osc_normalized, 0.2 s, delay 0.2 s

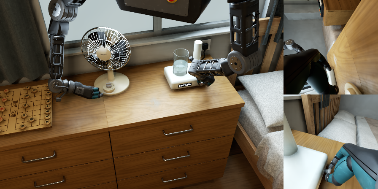R 317 -111 38, 26 34 -90, 61 -78 -12, 6, tips 15 33 124, 15 62 125, 7 45 63, -10 43 56. L -60 348 99, 84 -14 -52, 16 99 -1, 29, tips 14 -16 124, 15 -78 125, 6 -43 75, -10 -40 66. Base. Camera -973 -404 1078, 67 35 -66, 44 -90 -3

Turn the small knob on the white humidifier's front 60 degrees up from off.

[0.002, -0.003, -0.005, 0.175, 0.135, -0.001, 1.00, 0.000, 0.000, 0.000, 0.000, 0.000, 0.000, 0.000, 0.000, 0.000, 0.000, 0.000, 0.000, 0.000, 0.000, 0.000, 0.000, 0.000, 0.000, 0.39, 0.000, 0.000, 0.000, 0.000, 0.000, 0.000, 0.000, 0.000, 0.000, 0.000, 0.000, 0.000, 0.000, 0.000, 0.000]
